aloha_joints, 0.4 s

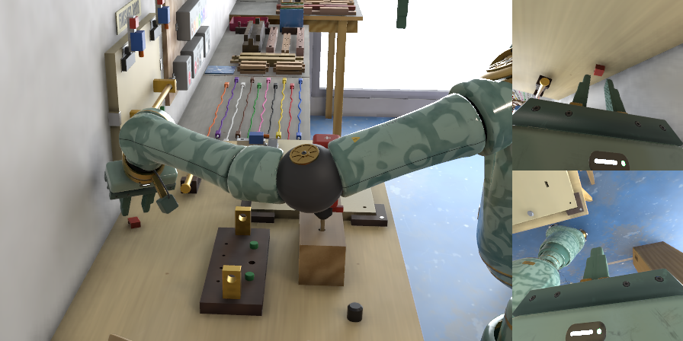R joints 123 64 -84 106 -130 146 -36, 437 -334 280, 0 1 -100, 42 -91 -1, 0. L joints 74 44 -58 61 -116 72 129, 690 335 44, 45 -35 -82, 62 78 0, 27. Torso joints 269. Base. Camera -48 1260 593, 44 -81 -38, -88 -47 0
[1.299, 0.769, -1.012, 1.073, -2.021, 1.262, 2.255, 0.24, 2.147, 1.111, -1.466, 1.855, -2.269, 2.542, -0.632, 0.00, 0.269, 0.000, 0.000, 0.000]

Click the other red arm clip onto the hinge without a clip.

[1.261, 0.745, -1.004, 1.022, -1.998, 1.220, 2.207, 0.24, 2.147, 1.112, -1.466, 1.856, -2.269, 2.542, -0.631, 0.00, 0.269, 0.000, 0.000, 0.000]
